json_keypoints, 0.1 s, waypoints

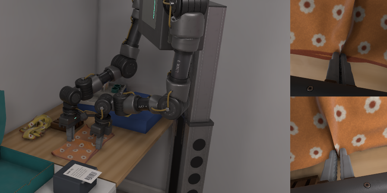R 439 -66 773, 0 0 -100, 60 80 0, 8. L 322 23 774, 9 -7 -99, -61 -79 0, 2. Base. Camera 516 1399 1560, -25 -90 -36, -97 24 7
{"right": {"points": [438.5, -66.1, 893.5, 430.8, -77.0, 773.4, 447.4, -55.1, 773.5]}, "left": {"points": [311.3, 30.6, 893.4, 315.1, 14.2, 774.1, 328.3, 31.4, 774.1]}, "base": [0.0, 0.0, 0.000]}

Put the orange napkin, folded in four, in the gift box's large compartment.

{"right": {"points": [438.6, -67.0, 894.3, 430.7, -77.4, 774.3, 447.1, -55.7, 774.4]}, "left": {"points": [312.2, 31.5, 895.0, 315.4, 16.2, 775.6, 327.6, 32.1, 775.5]}, "base": [0.1, 0.0, 0.000]}
